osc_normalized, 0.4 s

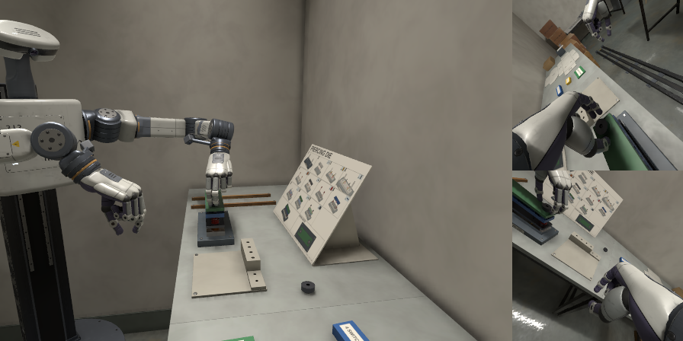R 586 47 939, 3 4 -100, 62 78 5, 8, tips 15 30 124, 15 63 125, 7 43 74, -10 40 66, -22 39 59. L 500 356 917, 0 0 -100, -71 71 0, 45, tips 16 -17 124, 24 -76 126, 6 -77 125, -10 -40 66, -22 -39 59. Base. Camera 1227 -228 1209, -67 71 -22, 73 69 0

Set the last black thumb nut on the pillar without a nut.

[0.000, 0.000, 0.000, 0.000, 0.000, 0.000, 0.83, 0.000, 0.000, 0.000, 0.000, 0.000, 0.000, 0.000, 0.000, 0.000, 0.000, 0.000, 0.000, 0.000, 0.000, 0.000, -0.001, 0.001, 0.122, 0.000, 0.000, 0.000, 0.07, 0.000, 0.000, 0.000, 0.000, 0.000, 0.000, 0.000, 0.000, 0.000, 0.000, 0.000, 0.000, 0.000, 0.000, 0.000, 0.000, 0.000, 0.000]
